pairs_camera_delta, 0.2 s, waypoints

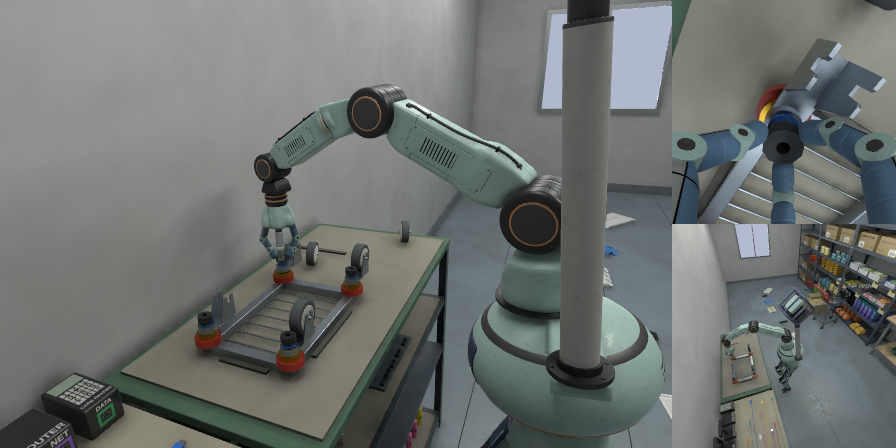R -151 86 1250, 4 94 34, 92 9 -38, 28, tips 0 -22 146, 19 11 146, -19 10 146. Base. Camera 607, -4 -94 -34

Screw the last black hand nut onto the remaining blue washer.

position x=-1 y=-4 z=-1 rotation rx=-0.7 ry=-6.4 rz=-2.7 grip=+5 thumb thumb_x=+0 thumb_y=-2 thumb_z=+0 index index_x=+2 index_y=+2 index_z=+0 middle middle_x=-2 middle_y=+1 middle_z=+0 | base forward=+0 left=+0 turn_left=+0.0
